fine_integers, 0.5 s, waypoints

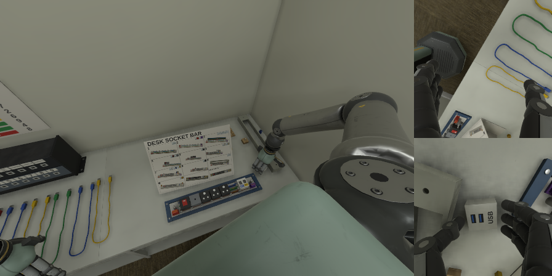R 368 -543 37, 0 1 -100, -24 97 1, 56, tips 0 -38 145, 23 36 146, 0 36 146, -23 36 147. L 401 381 211, -1 -1 -100, 96 26 -1, 126, tips 0 76 145, 23 -74 147, 0 -74 147, -23 -74 147. Base. Head -30 50. Camera 121 -39 839, 56 -32 -77, -50 -87 0
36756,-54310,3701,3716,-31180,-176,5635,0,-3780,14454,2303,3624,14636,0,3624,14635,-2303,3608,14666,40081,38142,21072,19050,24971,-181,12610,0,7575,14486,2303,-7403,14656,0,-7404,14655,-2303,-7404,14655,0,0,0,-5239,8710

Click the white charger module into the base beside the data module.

36765,-54297,2810,3719,-31190,-166,5435,0,-3543,14493,2303,3403,14662,0,3403,14661,-2303,3363,14650,40090,38192,21048,19090,24862,-374,12610,0,7575,14485,2303,-7410,14652,0,-7410,14652,-2303,-7410,14652,-3,2,2,-5236,8709
